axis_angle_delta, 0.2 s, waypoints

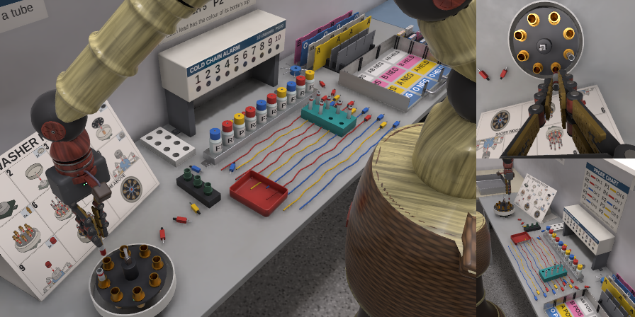R 650 303 188, 0 0 -100, 35 94 0, 9. Base. Camera 175 729 871, 29 -70 -65, -93 -38 0

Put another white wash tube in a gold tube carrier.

position: -0.3 0.0 -1.5; rotation: -0.31 0.95 -0.01 0.1; gripper: 0.0
base: 0.0 0.0 0.0
